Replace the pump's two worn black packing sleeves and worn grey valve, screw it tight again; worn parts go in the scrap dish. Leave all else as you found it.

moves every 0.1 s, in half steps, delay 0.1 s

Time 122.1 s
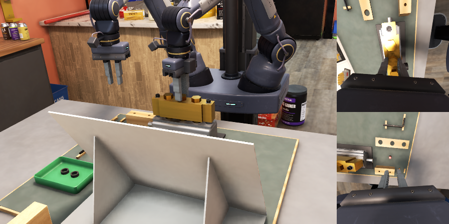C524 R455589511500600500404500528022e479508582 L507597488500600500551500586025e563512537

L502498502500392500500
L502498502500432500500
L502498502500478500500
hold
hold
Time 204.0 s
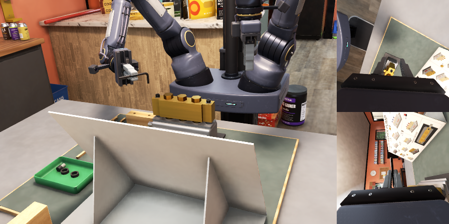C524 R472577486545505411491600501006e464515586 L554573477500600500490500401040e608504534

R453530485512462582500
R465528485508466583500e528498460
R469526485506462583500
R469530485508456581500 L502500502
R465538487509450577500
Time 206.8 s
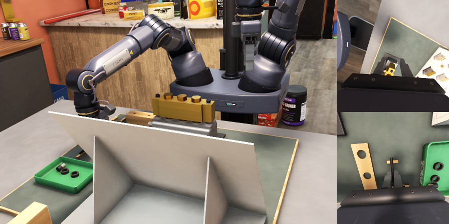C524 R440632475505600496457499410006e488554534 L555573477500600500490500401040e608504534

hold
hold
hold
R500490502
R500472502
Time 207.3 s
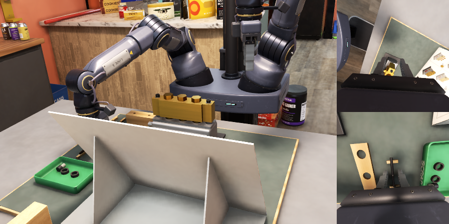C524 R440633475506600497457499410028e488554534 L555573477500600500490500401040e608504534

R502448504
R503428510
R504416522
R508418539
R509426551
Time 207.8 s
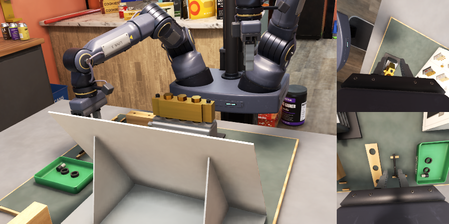C524 R441614480505600496457499410028e491542538 L554573477500600500490500401040e608504534

R509434553
R507446549
R508458541
R505466533
R504474524
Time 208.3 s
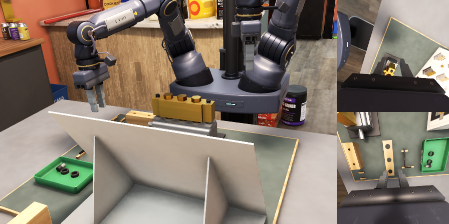C524 R443601491505600496457499410028e497530545 L555573477500600500490500401040e608504534

R502482516
hold
hold
hold
hold
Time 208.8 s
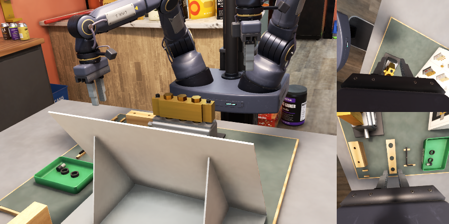C524 R443598493505600497457499410028e498527547 L554573477500600500490500401040e608504534

hold
hold
hold
hold
hold
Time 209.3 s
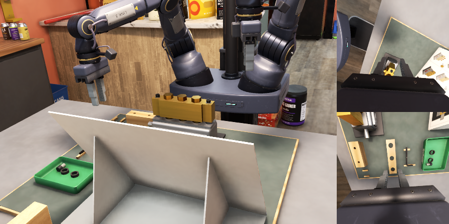C524 R443598493506600497457499410028e498527547 L555573477500600500490500401040e608504534

done
